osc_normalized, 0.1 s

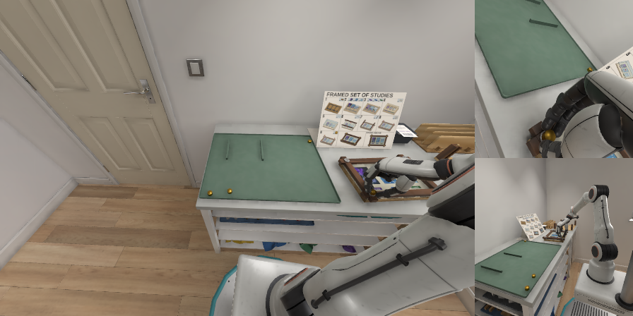R 452 -324 70, -2 1 -100, 76 65 -1, 13, tips 22 46 176, 34 80 178, 9 81 178, -14 57 90, -30 56 81. Base. Camera 22 166 609, 70 10 -71, 15 -99 0

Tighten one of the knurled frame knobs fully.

[-0.007, 0.005, 0.004, 0.005, 0.003, -0.258, 1.00, 0.000, 0.000, 0.000, 0.000, 0.000, 0.000, 0.000, 0.000, 0.000, 0.000, 0.000, -0.007, 0.000, 0.000, 0.000, 0.000, 0.000, 0.000]
